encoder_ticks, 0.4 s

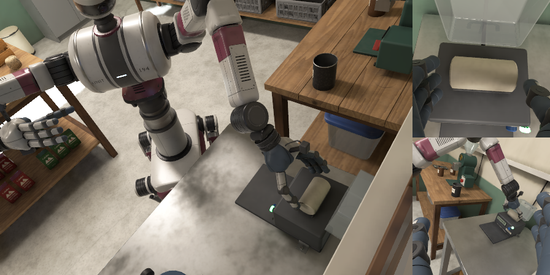R joints 120 57 77 103 6 -57 -14, 482 -87 1259, -18 98 -7, 92 20 35, 126, tips 0 -75 145, 23 74 147, 0 74 147, -23 74 147. L joints 145 20 -2 92 98 30 6, 673 481 1014, 46 45 -77, 71 -71 0, 103, tips 0 63 145, 23 -58 147, 0 -58 147, -23 -58 147. Torso joints 192. Camera 1073 341 1718, -67 -11 -74, 10 97 -23
3410,2702,2924,3215,2117,1400,1894,126,0,-75,145,23,74,147,0,74,147,-23,74,147,3696,2271,2027,3091,3163,2384,2118,103,0,63,145,23,-58,147,0,-58,147,-23,-58,147,192

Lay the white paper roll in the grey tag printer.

3410,2701,2923,3215,2117,1400,1894,126,0,-75,145,23,74,147,0,74,147,-23,74,147,3829,2236,2040,3223,3183,2432,2140,120,0,71,145,23,-68,147,0,-68,147,-23,-68,147,192
